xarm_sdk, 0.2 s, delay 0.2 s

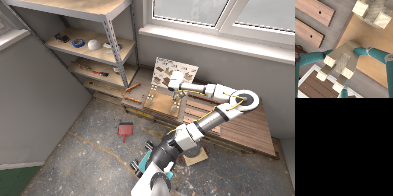R 224 -603 139, -21 -19 -96, 92 30 -26, 44, tips 0 -25 199, 27 14 201, -25 16 201. Base. Head -50 60. Camera 145 -55 949, 32 -38 -87, -77 -64 0
arm.set_servo_cartesian([223.7, -603.5, 138.9, -164.6, 6.6, 109.8])
arm.set_gripper_position(215)
arm.move_thumb(0.0, -25.3, 199.0)
arm.move_index(26.9, 14.4, 200.7)
arm.move_middle(-25.2, 16.0, 200.6)
base.move(0.0, 0.0, 0.0)
head.move(-50.0, 60.0)

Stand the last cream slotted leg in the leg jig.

arm.set_servo_cartesian([223.5, -603.1, 124.3, -164.6, 6.6, 109.8])
arm.set_gripper_position(145)
arm.move_thumb(0.0, -18.8, 197.5)
arm.move_index(-1.4, 7.1, 193.2)
arm.move_middle(1.9, 8.3, 193.1)
base.move(-0.1, 0.0, 0.0)
